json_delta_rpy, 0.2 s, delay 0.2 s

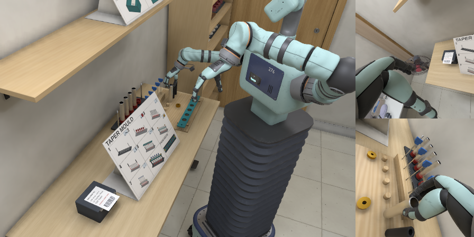R 159 -575 121, -1 0 -100, 100 -7 -1, 21, tips 13 23 105, 17 57 105, 4 56 106. L 438 113 551, 0 0 -100, -100 0 0, 81, tips 13 10 103, 18 -89 104, 3 -90 105. Base. Camera 949 743 1067, -43 -67 -61, -86 51 5

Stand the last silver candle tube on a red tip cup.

{"right": {"position": {"x": 0.6, "y": 0.2, "z": 15.5}, "grip": 0.04, "thumb": {"thumb_x": 1.0, "thumb_y": 11.5, "thumb_z": -4.1}, "index": {"index_x": -0.6, "index_y": -7.2, "index_z": -2.3}, "middle": {"middle_x": -0.1, "middle_y": -2.7, "middle_z": -1.3}}}
